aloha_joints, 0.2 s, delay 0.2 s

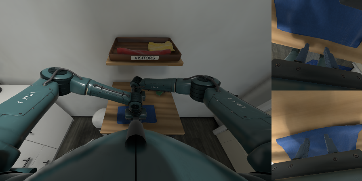R joints 72 9 -100 71 -102 73 63, 469 -4 39, -3 0 -100, 5 -100 0, 43. L joints 78 12 -113 101 77 -67 95, 335 0 50, -7 -1 -100, 5 -100 0, 44. Torso joints 429. Base. Head 0 48. Camera 108 0 596, 67 0 -74, 0 -100 0
[1.370, 0.216, -1.968, 1.758, 1.347, -1.178, 1.657, 0.40, 1.251, 0.152, -1.751, 1.239, -1.775, 1.272, 1.095, 0.39, 0.429, 0.000, 0.000, 0.000, 0.001, 0.838]

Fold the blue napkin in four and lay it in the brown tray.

[1.350, 0.201, -1.972, 1.724, 1.337, -1.168, 1.646, 0.40, 1.219, 0.127, -1.761, 1.186, -1.787, 1.246, 1.092, 0.39, 0.429, 0.000, 0.000, 0.000, 0.003, 0.836]
